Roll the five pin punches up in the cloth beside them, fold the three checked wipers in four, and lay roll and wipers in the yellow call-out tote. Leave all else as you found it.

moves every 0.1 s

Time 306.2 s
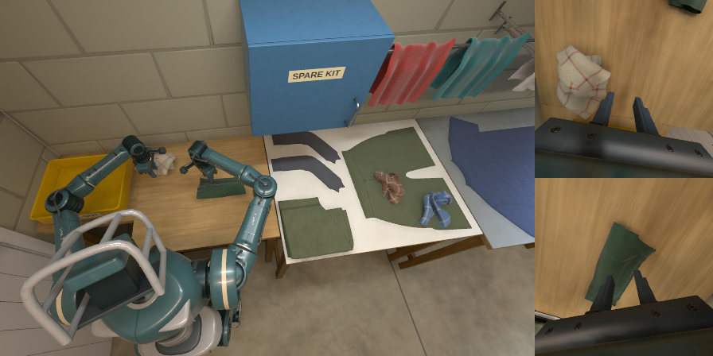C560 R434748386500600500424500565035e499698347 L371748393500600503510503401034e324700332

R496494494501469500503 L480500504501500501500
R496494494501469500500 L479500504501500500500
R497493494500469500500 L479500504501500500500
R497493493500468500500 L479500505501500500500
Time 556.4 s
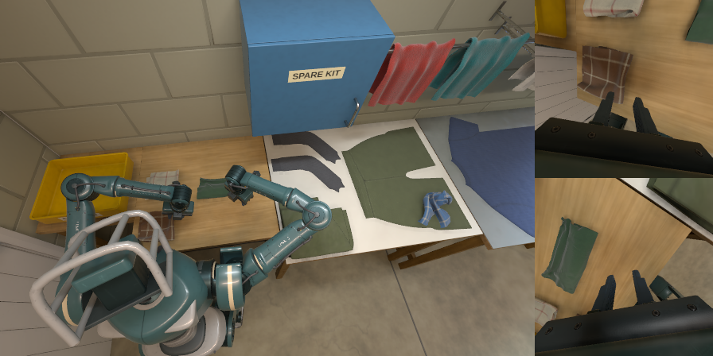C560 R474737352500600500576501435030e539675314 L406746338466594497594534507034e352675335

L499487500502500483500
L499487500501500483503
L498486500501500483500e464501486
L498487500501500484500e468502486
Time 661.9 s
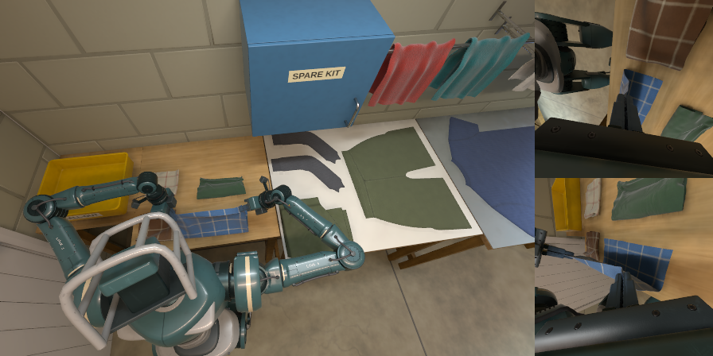C560 R475738343428569501564566539002e567701289 L410737332519595474495527596002e329682319

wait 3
L500500500499500500500
R500501500
R500507504 L500507503497500500500
R500515508 L500515506495500499500
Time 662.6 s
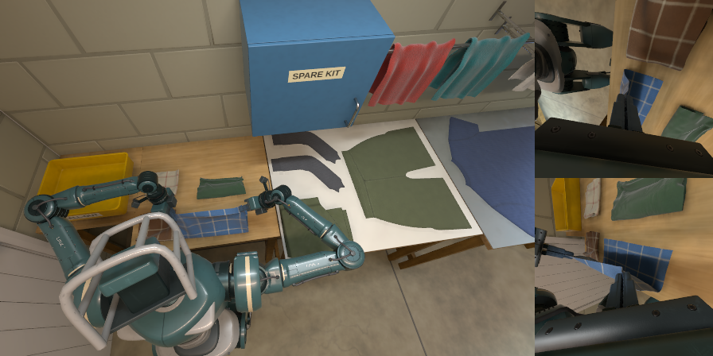C560 R475739344428569501564566540002e567701289 L410738333519594472494529596002e329682320

R500519511 L501520508493500499500
R500520511 L501520509493500500500
R501520509 L501519508493500500500
R501520506499500500500 L501520507493500499500
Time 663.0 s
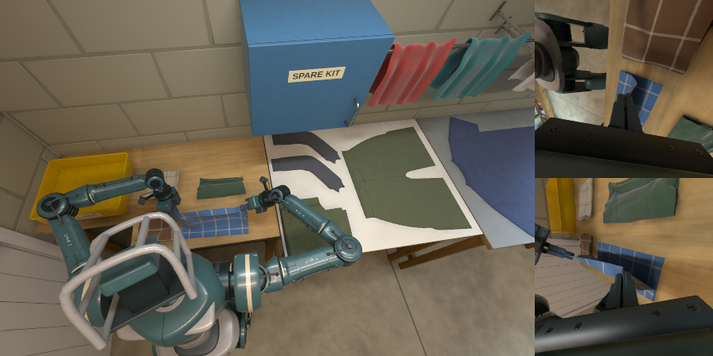C560 R475746347428569500564566539002e566701293 L410746336519591464495538592002e332689324

R501518505 L501519506494500499500
R501516505e499511504 L501517506495500500500e506508506
R501516504499501500500e499517503 L501515506495500500500e505502504
R501517503497501500500e498517504 L501515506495499499500e506510506
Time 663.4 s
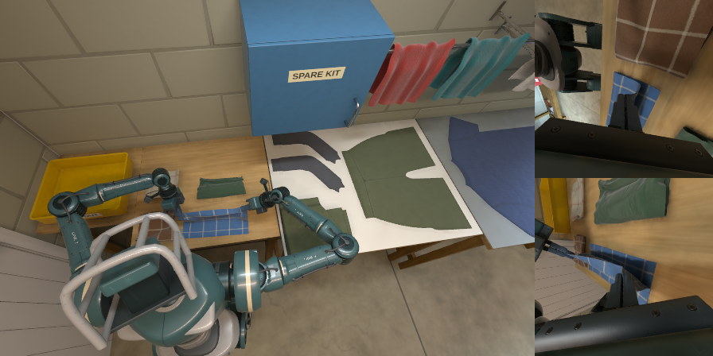C560 R475755350428569499564567538002e565705296 L410755339520587455495547588002e335693326

R500516503497500499500e497515505 L500516506495500499500
R500517503497500499500e497515505 L500517505496500500500
R500516503497500500500e497516504 L500516505496500500500
R500514502e497516502 L500514504497500500500
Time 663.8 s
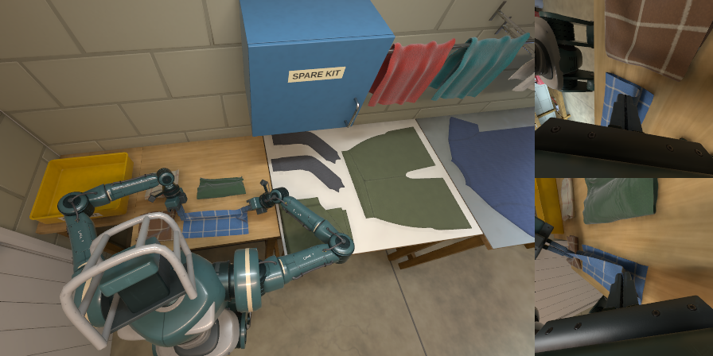C560 R475762351428570497564568535002e564712298 L411762341520584450495552585002e338699329

R500512501e498512500 L500511503497500500500
R500511501e498513499 L500511503
R500509501e498512499 L500509503498500500500
Re499507499 L500505501
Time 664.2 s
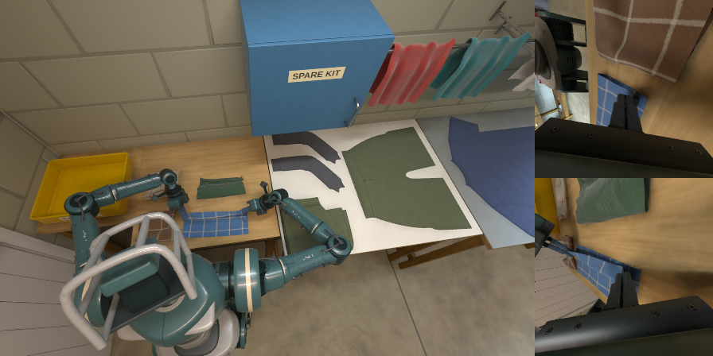C560 R475767352428569496564568535002e563718298 L411767343520582446495556583002e340702330

R500501500
R500500500
hold
hold
R500485497 L500485497503500500500
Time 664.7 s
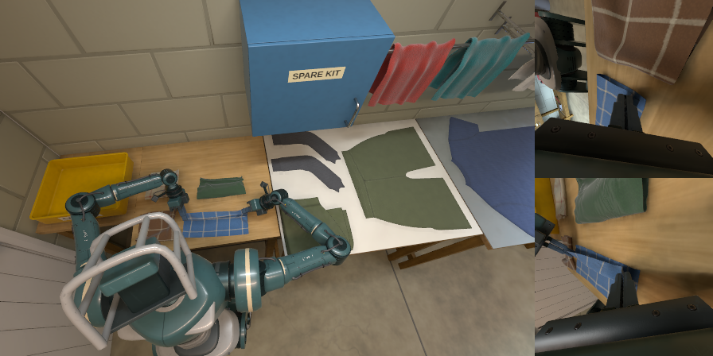C560 R475768352428569496564568535002e563718297 L411768343520582446495556583002e340702330

R500470494 L500470494505500500500
R501464493 L500464492507500500500
R501464493 L500464491507500501500
R501467489 L500468487507500501500
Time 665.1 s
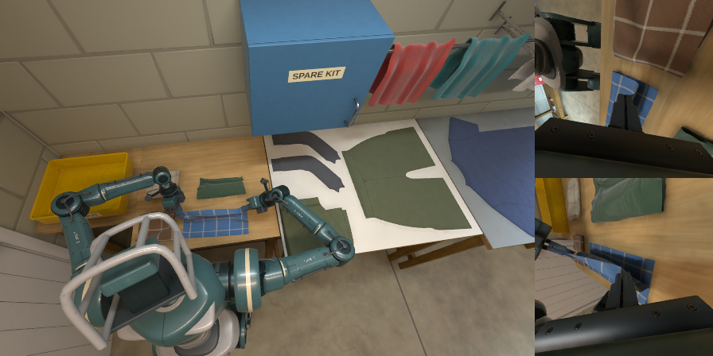C560 R475753349428570496564568535002e565713295 L411753340520587455495547588002e335693326

R500471484 L500471483508500501500
R501472482 L501472481509500501500e489477487
R501473483 L501473481509500501500e491477487
R501478484 L501478483507500500500e493483489
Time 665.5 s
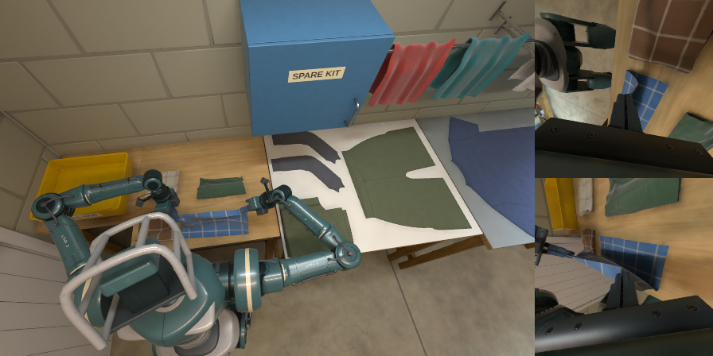C560 R476740342428569496564568535002e567706289 L411740332519592467494535594002e331684321

R501483484 L501483484506500500500
R501485485 L501485484507500500500
R501486485 L501486484507500501500
R501495487498500500500 L501495487505500501500
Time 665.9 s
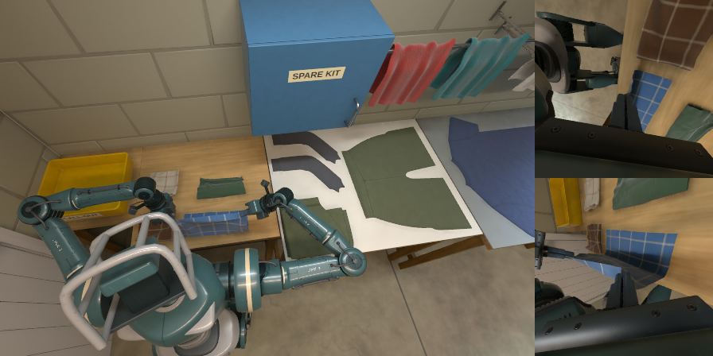C560 R476733335428569496564568535002e568701284 L411733325519595476494525597002e328678317

R501504489 L501504489503500500500e499492495
R501509489498500500500 L501509489502500500500e500486493
R501509489497500500500 L500509489502500500500e502483492
R501509491 L501508491e502487495
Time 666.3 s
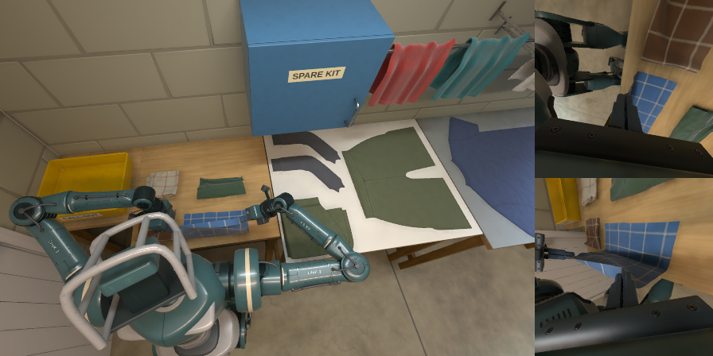C560 R476736331428569494564569533002e568699280 L412736320518596480494522597002e328673314

R501509495498500499500 L501508494e502492497
R500509496497500499500 L500509496e501494498
R500509495 L500509496e502495499
R500509495498500500500 L500509496e502494499
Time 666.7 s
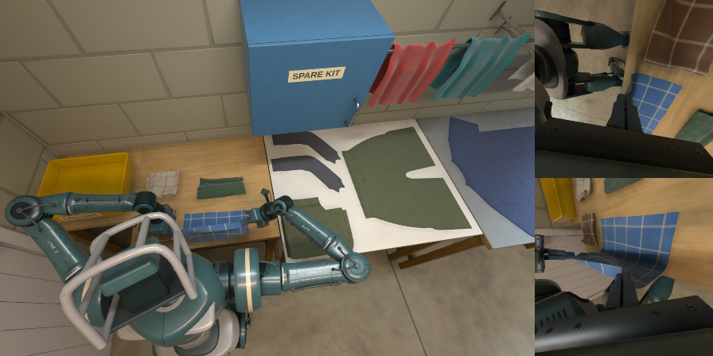C560 R476740328428569491565570530002e568698279 L412740317519596480494521598002e329670314

R501509496498500500500 L500508496e503495499
R500505498 L500505497e502497500
R500501499499500500500
L500500500
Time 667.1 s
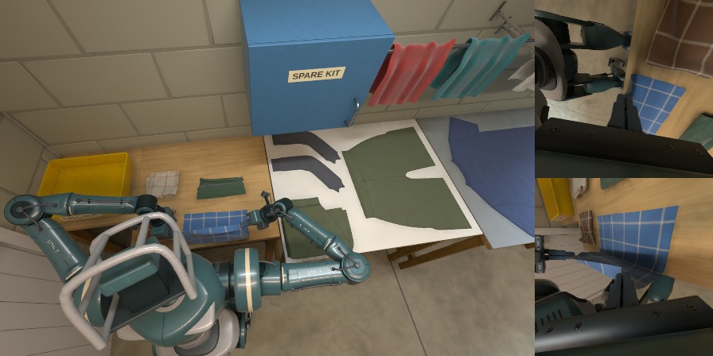C560 R476742327428569490564571529002e568698279 L412742316519596480494521598002e330668313

hold
hold
R500502507501500500500 L500502507496500500500
R499505514502500500500 L500505513493500499500
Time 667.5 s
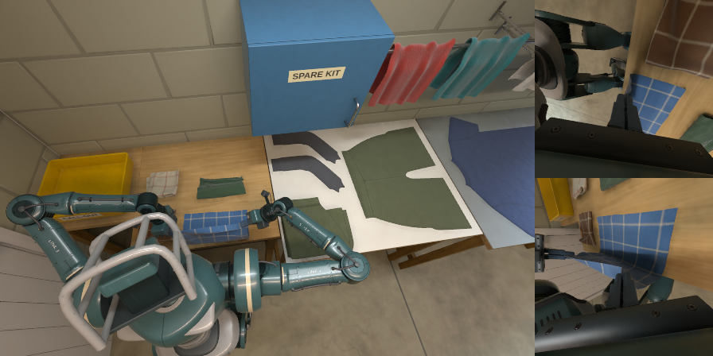C560 R476743328428569490564571529002e568698280 L412742317519596478494523597002e330669314

R499506516502500500500 L499506516491500499500
R499507516502500500500 L499506517491500499500
R499510518503501500500 L499510519491500500500
R499515521503501500500 L498515521491500500500
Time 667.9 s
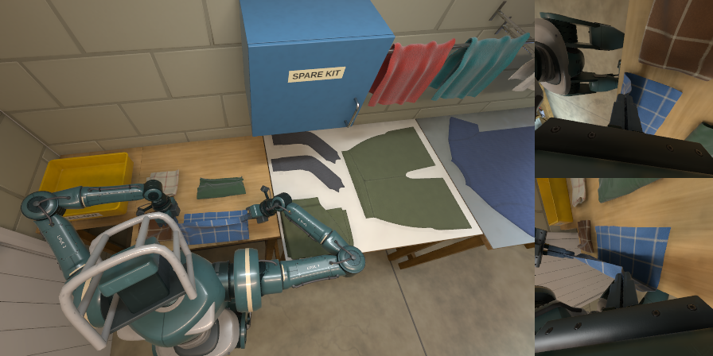C560 R476747336428570493564570532002e568703285 L411747326519591464494538592002e332676319

R499517522502500500500 L498517522491500499500
R498518521502500500500 L499518522491500499500
R499519518 L499519520493500500500
R499519516502500500500 L499519516495500500500
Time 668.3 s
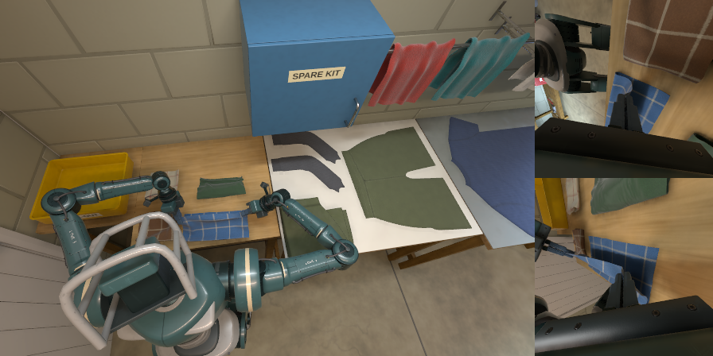C560 R475755345428570495564569534002e566710292 L411755335520586453495549587002e336684325

R499519515 L499519515496500499500
R499519514501501500500 L499519515496500499500
R499517511 L499517512496500500500
R500515507 L499515509497500500500e510508507
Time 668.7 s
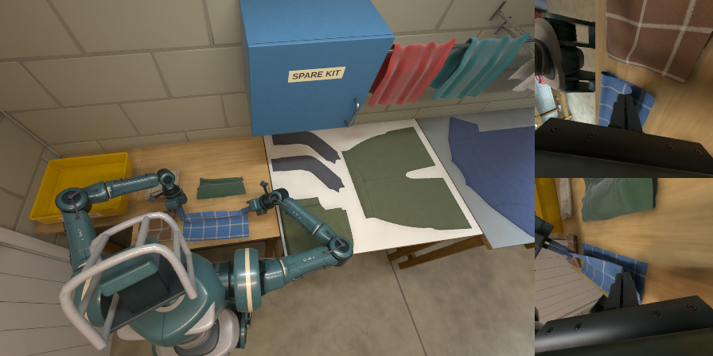C560 R475763350428570496564568534002e564716296 L410763341520583448495554584002e340691329

R500514506 L500514507498500500500e509507506
R500513506 L500512507
R500508504 L500508504499500500500
hold
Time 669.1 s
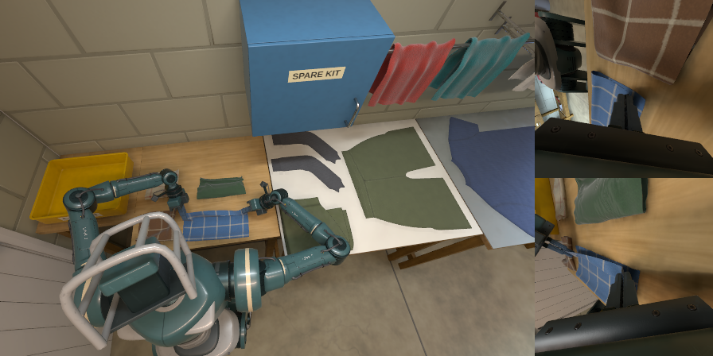C560 R475768352428570496564568534002e563719298 L410767343520582446495556583002e343694331

L500500500
hold
R500500501 L500500501
R499500506 L500500505
R499500511500500500510 L499500508499500500510
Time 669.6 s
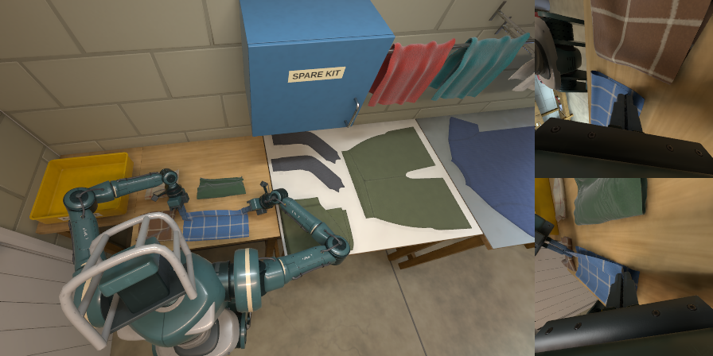C560 R475768353428570496565568534002e562719298 L410767344520582446495556583002e343694331

R500499509500500500508 L499499507
R500498504500500500513 L500498503500500500521
R500498501 L500498501
R501498501500500500506 L499499502
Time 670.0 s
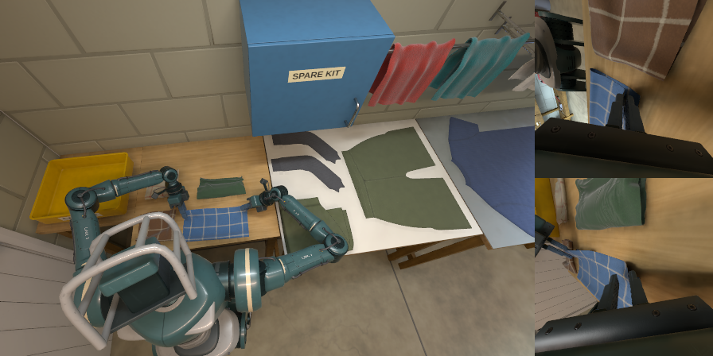C560 R475767356428570496565568535020e561720300 L410767346520582446495556583011e344694331

R507497502e500507495 L497499508
R514496502e499517490 L496499513
R517496502e498523487 L495499516
R516494502499500500503e497521489 L495497516
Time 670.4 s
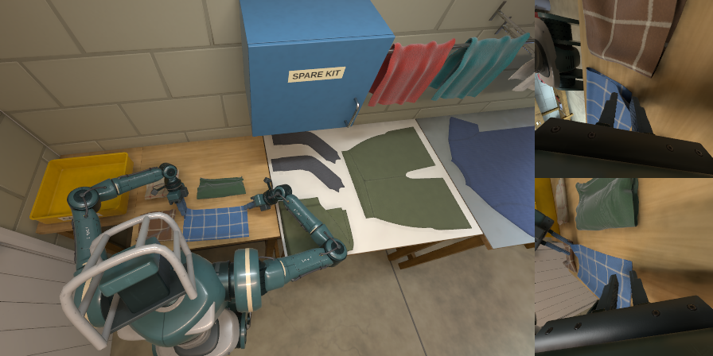C560 R480765356428570496564568535021e561726296 L408766351520582446495556583023e345695332

R514488501496503497500e498509496 L495489512
R512482501492505493500 L496480507500500500503
R510478501490506492500 L496475506
R510479501490507492503 L497477505501501500507
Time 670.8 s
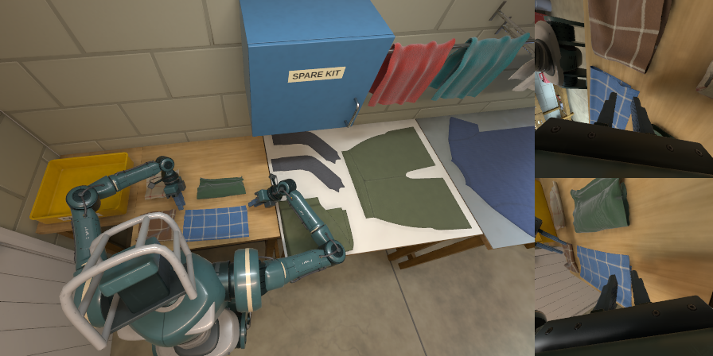C560 R485758357434574493571566523024e561727297 L407759355520582446495556583026e346692332

R510483499493508492500 L503486500503507499500
R509486498496508491500 L510495494505513497505
R509487498498508490500 L513500492506515497500
R510488497498509490500 L513501493506516497504e510494503
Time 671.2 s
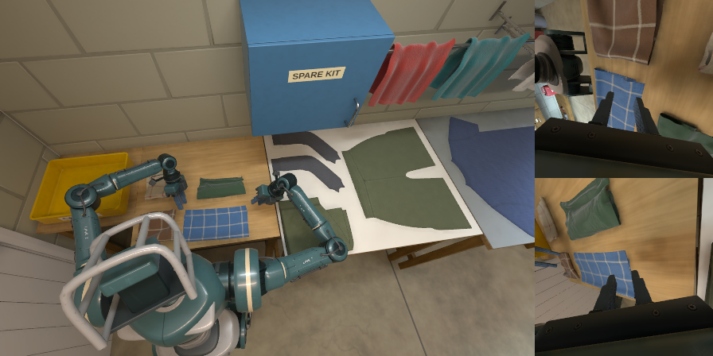C560 R490751356444582495582557509027e561722298 L410755353515585449510550586036e347690332

R510488497498509490500 L512500493506516497500
R510488498498508490503 L512500493506516497505
R510488497497508490500 L513500494506515497500
R510488497497509491500 L513500494506515497505
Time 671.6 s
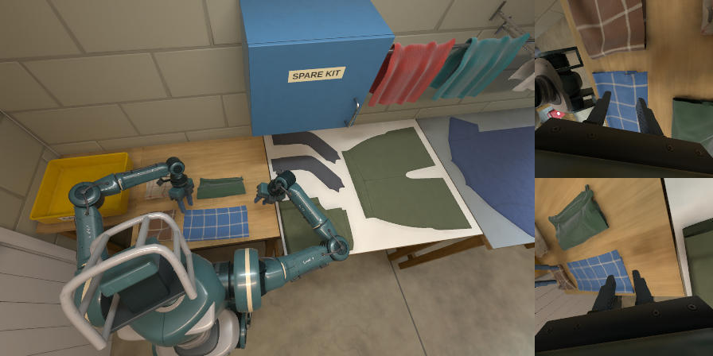C560 R494746355457590498590543496030e562719299 L415755351507589454533541585045e351688334

R510487497498509491500 L513500493506516497500
R510487497498508490500 L513500493506516497504
R510488497498508490500 L513499493506515497500
R510488497498508490503 L512500494506515497505e509492501
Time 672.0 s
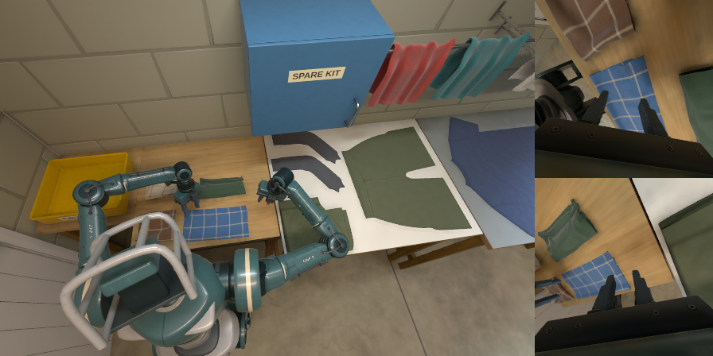C560 R498741354468595500594531484030e561717302 L420755348501592461552533579054e355687335

R510487497497509490500e497493510 L513500494506516497500e509492501
R509488497498508491500e498490508 L513500494506516497504
R506492498499505494500e498493506 L514500493506515497500
Re500497501 L514499494506515497505
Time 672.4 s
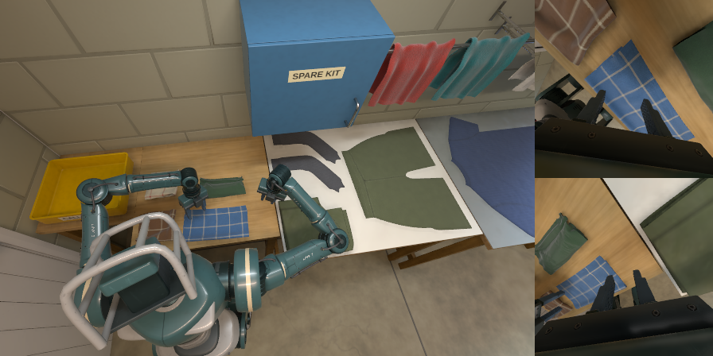C560 R502736352483598500594516471033e560714305 L427755344497596471573522565063e360684335

L514499494506516497500
L514500494506516497505
L513500494506515497500
L514499494506515497504
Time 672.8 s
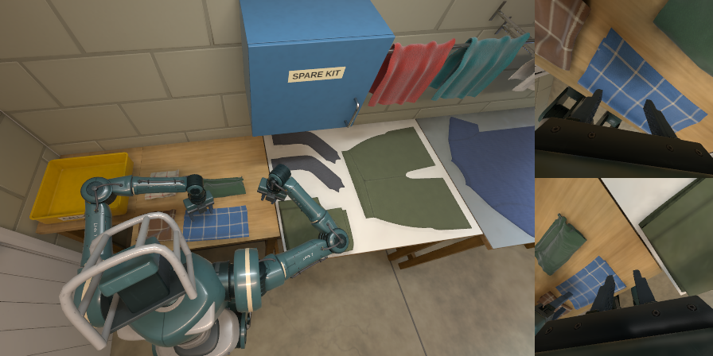C560 R502736352483599499594516471033e560714305 L433755342496598481587513547073e364683336

L514499494506516497500
L514500494506516497505
L514499494506515497500
L514499494506515497505
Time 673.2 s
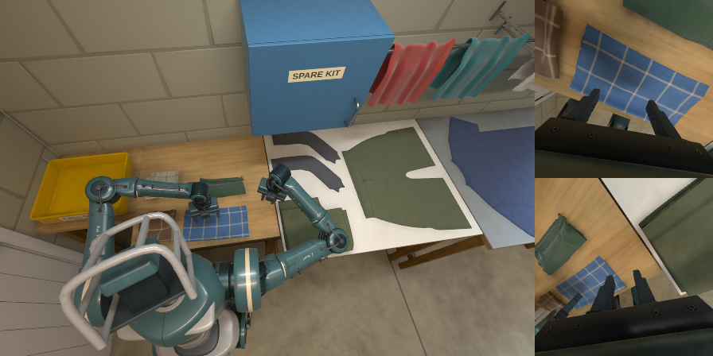C560 R502736352483598499594516471033e560714305 L439754339497600491597505525082e368682336

L514499494507516497500
L514500494506515497500
L509500496503509498500
hold
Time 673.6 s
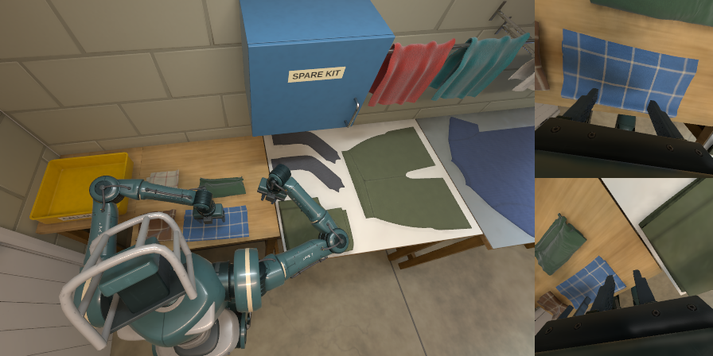C560 R502736352483598499594516471033e560714305 L445754336500600500600500506087e371681336

hold
hold
hold
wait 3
L501514501500499500500e504504501
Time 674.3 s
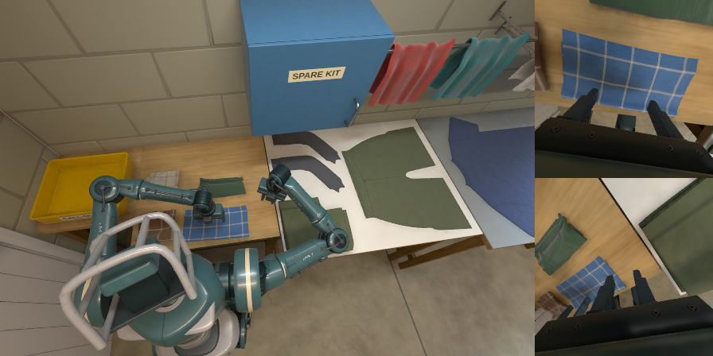C560 R502736352483598499594516471033e560714305 L445755336500600500600500506087e371681336

L503529502500498500500e507510503
L503535503500498500500e508517505
L503532503501498500500e507516504
L501522501
